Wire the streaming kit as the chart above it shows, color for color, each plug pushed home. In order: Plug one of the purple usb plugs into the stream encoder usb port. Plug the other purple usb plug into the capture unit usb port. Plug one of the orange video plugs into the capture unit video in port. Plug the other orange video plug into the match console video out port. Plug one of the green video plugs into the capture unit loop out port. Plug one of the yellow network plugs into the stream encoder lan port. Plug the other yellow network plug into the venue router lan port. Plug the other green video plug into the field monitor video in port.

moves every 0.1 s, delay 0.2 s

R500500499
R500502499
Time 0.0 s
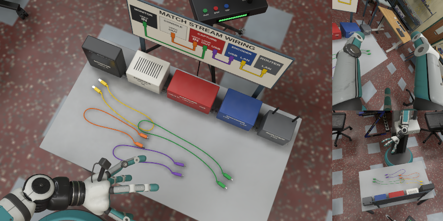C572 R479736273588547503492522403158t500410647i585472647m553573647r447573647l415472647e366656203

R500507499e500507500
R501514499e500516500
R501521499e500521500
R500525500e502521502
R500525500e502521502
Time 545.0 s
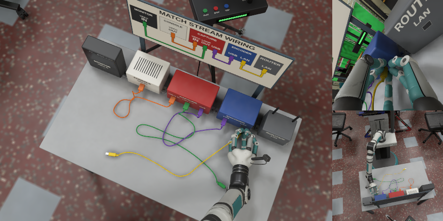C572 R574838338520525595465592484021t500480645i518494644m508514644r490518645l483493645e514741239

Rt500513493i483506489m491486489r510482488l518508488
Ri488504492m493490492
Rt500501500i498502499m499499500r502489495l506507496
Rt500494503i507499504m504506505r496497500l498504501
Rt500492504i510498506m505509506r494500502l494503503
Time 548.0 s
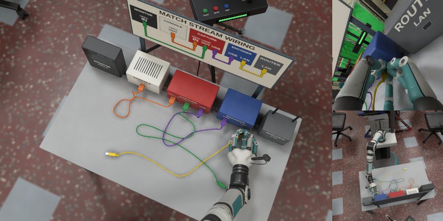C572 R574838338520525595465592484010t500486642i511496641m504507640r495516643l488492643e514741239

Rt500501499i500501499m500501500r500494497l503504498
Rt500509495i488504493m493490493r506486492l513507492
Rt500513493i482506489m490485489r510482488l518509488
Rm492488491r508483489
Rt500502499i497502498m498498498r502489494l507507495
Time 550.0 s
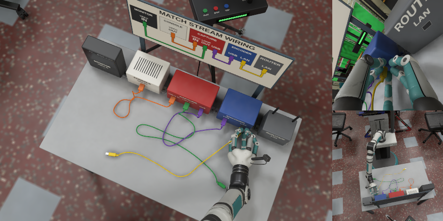C572 R574838338520525595465592484014t500484643i514495642m506511642r493516644l486492643e514741239

Rt500507496i490504494m494492494r506484490l514509491
Rt500501500i499502500m499499500r502489495l506507496
Rt500494503i507499504m504507504r496497500l497504501
Rt500492503i510498505m506509505r494499501l494503502
Rm505508505r495499501
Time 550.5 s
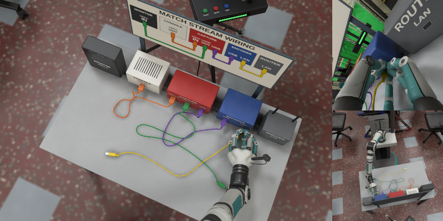C572 R574838338520525595465592484010t500486643i511496641m504507640r495516644l488492643e514741239

Rt500502499i498501499m499499500r501492497l504505497
Rt500510495i487505492m492489492r508485491l515507491
Rt500513493i483506489m490486489r510482488l518508488
Rt500509495i487504492m493490492l515509490
Rt500501500i498502499m499499499r501489495l506507496
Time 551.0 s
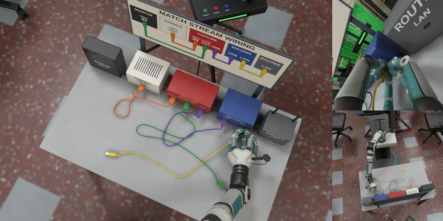C572 R574838338520525595465592483008t500488641i510496640m504506639r495515643l489492642e514741239

Rt500494503i507499504m504506504r496497500l497504501
Rt500492504i510498506m505509506r494499502l494503503
Rt500494503i509499504m505508505l495503502
Rt500501500i500501500m500501500r500494498l503504498
Rt500509495i488504493m494490493r507486492l513507492
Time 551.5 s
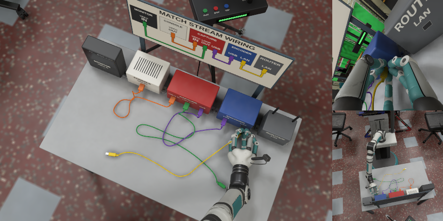C572 R574838338520525595465592483019t500481645i517495644m507513644r491517645l484492645e514741239

Rt500513493i482505489m490485489r510482488l518509488
Ri486504491m492489491
Rt500504498i495503496m497496497r503486492l509508493
Rt500497502i504500502m502504503r498494498l501505499
Rt500492503i510498505m506509506r494499501l494503502
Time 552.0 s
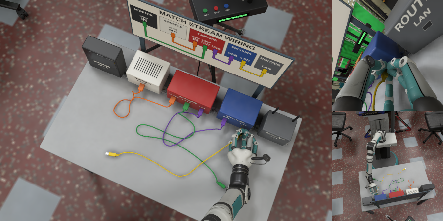C572 R574838338520525595465592483007t500488642i509496640m503505639r495515643l489492642e514741239

Rt500493503r494499501
R499497498499500498500t500496502i506499503m503506503r496498500l497503501
R497495495497499493500t500505498i494502497m497496497r503491496l507505496
R496492491494497488500t500510495i487505493m493490493r507486492l514507492
R494490487491496484500t500508496i489504494m494491494l512506493
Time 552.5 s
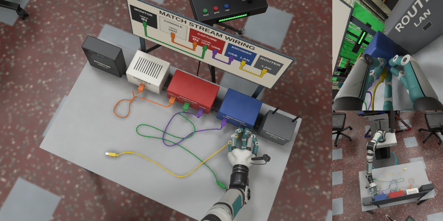C572 R573838337520526595469593481019t500482645i517494644m508513643r491517645l484493645e514740238

R493488485488495480500t500503498i494502497m497496497r503489494
R492490485486494478500t500498501i502500501m502502502r499493498l502505499
R493492486486493478500t500493503i509498504m506508505r495499501l495503502
R493495488486493478500t500494503
R493496489485492478500i505499503m503505503r496498500l497503501
